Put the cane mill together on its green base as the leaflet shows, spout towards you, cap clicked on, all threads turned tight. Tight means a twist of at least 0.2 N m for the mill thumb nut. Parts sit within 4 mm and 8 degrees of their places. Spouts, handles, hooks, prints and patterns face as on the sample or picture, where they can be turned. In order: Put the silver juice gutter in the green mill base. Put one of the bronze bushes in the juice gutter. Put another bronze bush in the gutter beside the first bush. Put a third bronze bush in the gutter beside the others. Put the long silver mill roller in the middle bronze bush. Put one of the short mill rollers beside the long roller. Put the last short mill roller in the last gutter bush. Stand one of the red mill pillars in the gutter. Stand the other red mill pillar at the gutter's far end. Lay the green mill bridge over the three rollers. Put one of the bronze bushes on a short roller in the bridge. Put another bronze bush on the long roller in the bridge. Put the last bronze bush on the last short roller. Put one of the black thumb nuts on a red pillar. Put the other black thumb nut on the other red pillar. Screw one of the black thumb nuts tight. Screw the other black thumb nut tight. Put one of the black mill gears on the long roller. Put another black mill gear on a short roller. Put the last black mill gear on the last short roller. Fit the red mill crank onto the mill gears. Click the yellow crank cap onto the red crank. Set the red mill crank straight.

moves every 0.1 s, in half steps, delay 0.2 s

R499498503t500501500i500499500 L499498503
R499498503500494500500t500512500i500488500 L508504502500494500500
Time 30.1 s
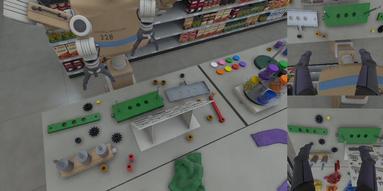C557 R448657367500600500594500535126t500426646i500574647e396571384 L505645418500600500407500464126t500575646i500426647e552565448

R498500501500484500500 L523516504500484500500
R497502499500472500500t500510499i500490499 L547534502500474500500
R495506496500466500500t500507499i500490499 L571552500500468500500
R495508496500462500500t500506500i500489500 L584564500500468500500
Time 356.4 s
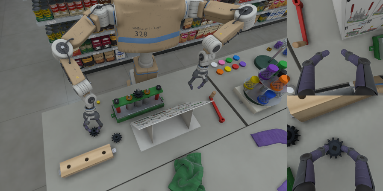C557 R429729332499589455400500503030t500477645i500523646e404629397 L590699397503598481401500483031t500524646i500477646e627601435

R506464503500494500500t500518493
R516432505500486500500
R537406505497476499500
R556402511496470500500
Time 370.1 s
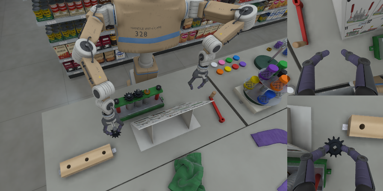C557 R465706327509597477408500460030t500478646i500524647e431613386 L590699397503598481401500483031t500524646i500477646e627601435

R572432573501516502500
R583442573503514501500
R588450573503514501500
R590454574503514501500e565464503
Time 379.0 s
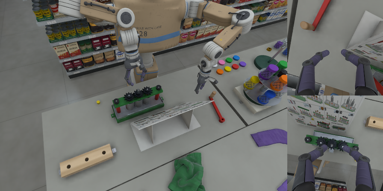C557 R495657373515596477416500447041t500471646i500529646e433574400 L598703393512599491438500421031t500524646i500477646e624606431

L519506494501460502500
L519508494501460502500
R496498502 L519508494501460502500
Re502496504 L521508493499460503500e495508496
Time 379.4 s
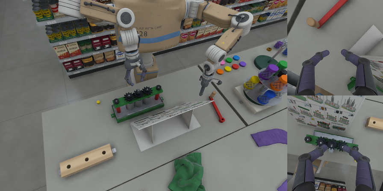C557 R495657373515596477415500447041t500471646i500529646e434574400 L603705392512599496465500406031t500524646i500477646e624608430

L521506493499460503500
L521506493498460501500
L519508494500460500500
L519508494501460502500
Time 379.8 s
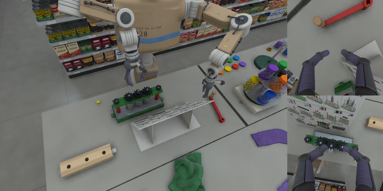C557 R495656373515596477415500447041t500471646i500529646e434573401 L608707390511599499493500400031t500524646i500477646e624610430

L521508493499460503500
L522508495499460503500
L522508495498460501500
L519506494498462501500
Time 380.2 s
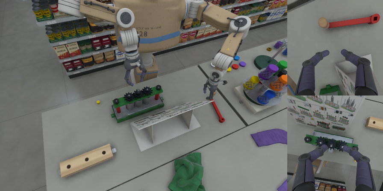C557 R495657373515596477415500447041t500471646i500529646e434573401 L612709388509600502522500402031t500524646i500477646e624613430

L519506494498462501500
L519506494499460503500
L520508496499460503500
L522508495498460501500
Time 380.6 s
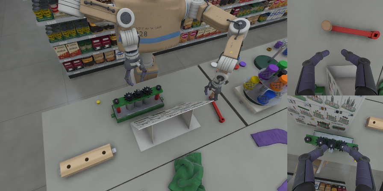C557 R495657373515596477415500447041t500471646i500529646e434573401 L617712387507600504548500412031t500524646i500477646e625616430

L520508496498460501500
L519508494498460501500
L519506494496462502500
L519506494496462502500
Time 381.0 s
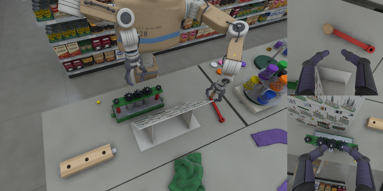C557 R495657373515596477415500447041t500471646i500529646e434573401 L621714386504600505568500427031t500524646i500477646e624619430

L520506496498460501500
L519508497498460501500
L518506495497460499500
L518506495497460499500
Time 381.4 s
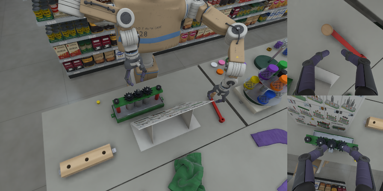C557 R495657373515596477415500447041t500471646i500529646e434573401 L625716384502600505586501449031t500524646i500477646e624622430

L517506498497460499500
L515506499496460500500
L515504499496462500500
L515504499498460501500
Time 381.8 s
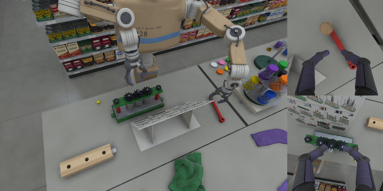C557 R495657373515596477415500447041t500471646i500529646e434573401 L629718382501600503597500475031t500524646i500477646e623625430

L511502499498462501500
L507502501497462499500
L505500502497466499500
L503498501497470499500
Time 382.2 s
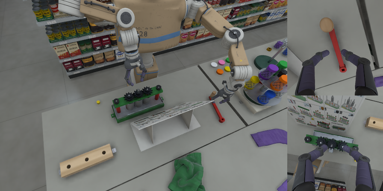C557 R495657373515596477415500447041t500471646i500529646e434573401 L632719381500600502600500502031t500524646i500477646e623628429

hold
hold
L497496506500500500500
hold
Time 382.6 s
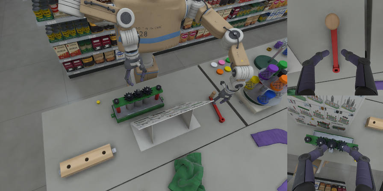C557 R495657373515596477415500447041t500471646i500529646e434573401 L633720381500600500598500519031t500524646i500477646e623628429

hold
L497496504
hold
hold
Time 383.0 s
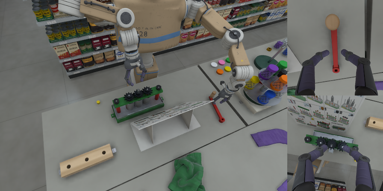C557 R495657373515596477415500447041t500471646i500529646e434573401 L633720381500600500598500519031t500524646i500477646e623628430

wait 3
L494496506
L491494505
hold
L496496505
hold
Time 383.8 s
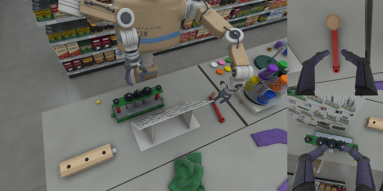C557 R495657373515596477415500447041t500471646i500529646e434573401 L633719381500600500598500519031t500524646i500477646e623628430

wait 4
L498512505
L498530505499498498500
L498540505
L497538504
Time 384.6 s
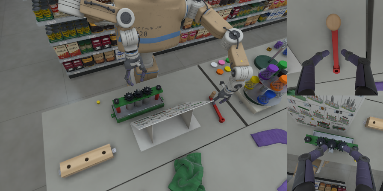C557 R495657373515596477415500447041t500471646i500529646e434573401 L633723381500600500598500519031t500524646i500477646e622630429

L497530504
L497522504
L497510504
L496502505
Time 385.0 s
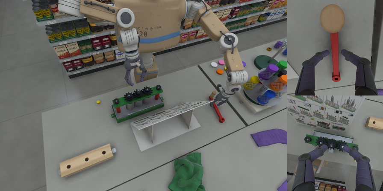C557 R495657373515596477415500447041t500471646i500529646e434573401 L633730381500600500598500520031t500524646i500477646e618635428

hold
hold
Lt500495500i500504500
hold
